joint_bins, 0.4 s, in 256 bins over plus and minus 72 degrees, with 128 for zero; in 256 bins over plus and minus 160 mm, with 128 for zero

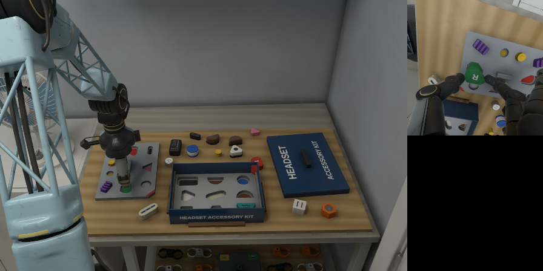R joints -6 32 -18 118 17 33 -22, 625 -85 89, 0 0 -100, 100 -2 0, 43, tips 0 -35 177, 30 126 155, 0 31 179, -30 126 155. Torso joints 535. Base. Camera -302 -151 943, 77 -15 -63, -22 -98 -3

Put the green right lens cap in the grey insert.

130 133 131 128 130 124 126 47 128 128 128 128 128 128 128 128 128 128 128 128 128 128 128 128
